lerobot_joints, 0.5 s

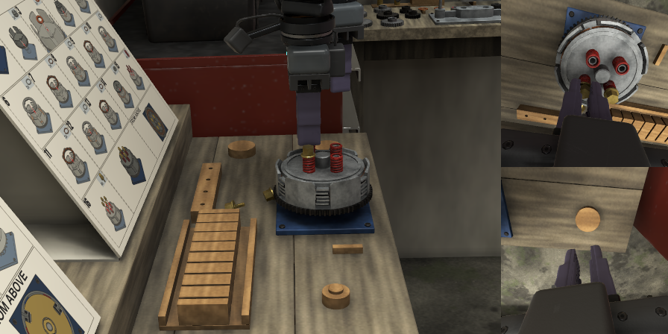R joints -20 3 -10 107 7 -87 -11, 309 -201 120, 0 0 -100, 26 -97 0, 17. L joints 28 4 -58 69 -73 -64 -53, 357 -20 107, 0 0 -100, -3 100 0, 12. Torso joints 786. Base. Camera 374 922 468, 6 -92 -40, -100 -4 -5
{"right_j1.pos": -19.6, "right_j2.pos": 3.2, "right_j3.pos": -10.4, "right_j4.pos": 106.6, "right_j5.pos": 7.4, "right_j6.pos": -86.7, "right_j7.pos": -11.5, "right_grip.pos": 18, "left_j1.pos": 27.5, "left_j2.pos": 4.0, "left_j3.pos": -58.0, "left_j4.pos": 69.5, "left_j5.pos": -72.8, "left_j6.pos": -63.6, "left_j7.pos": -53.0, "left_grip.pos": 12, "t1.pos": 786.5, "forward.pos": 0.0, "left.pos": 0.0, "turn_left.pos": 0.0}

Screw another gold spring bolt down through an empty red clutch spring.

{"right_j1.pos": -19.6, "right_j2.pos": 3.2, "right_j3.pos": -10.4, "right_j4.pos": 106.6, "right_j5.pos": 7.4, "right_j6.pos": -86.7, "right_j7.pos": -11.5, "right_grip.pos": 18, "left_j1.pos": 32.2, "left_j2.pos": 5.0, "left_j3.pos": -65.4, "left_j4.pos": 69.2, "left_j5.pos": -73.3, "left_j6.pos": -57.4, "left_j7.pos": -73.7, "left_grip.pos": 0, "t1.pos": 786.4, "forward.pos": -0.1, "left.pos": 0.1, "turn_left.pos": 0.0}
